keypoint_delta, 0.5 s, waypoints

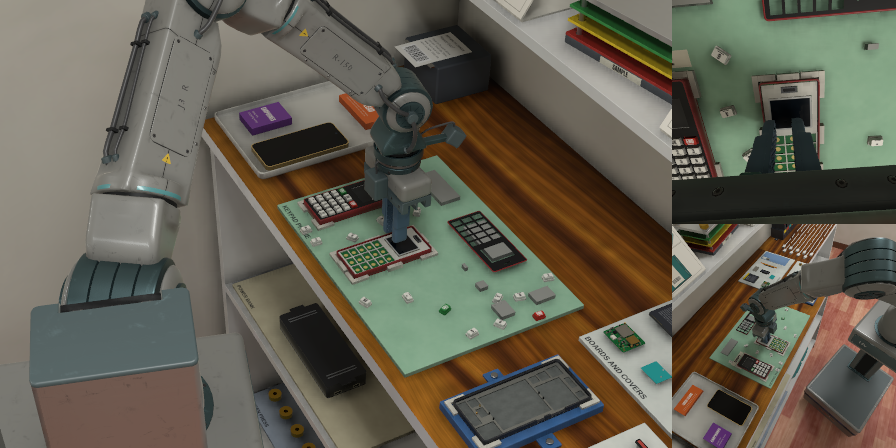R 88 1049 1260, 0 100 0, 46 0 -89, 15. Base. Camera 1094, 0 64 77, 100 0 0

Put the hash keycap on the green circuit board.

R386500532501501501501501500 B500500501
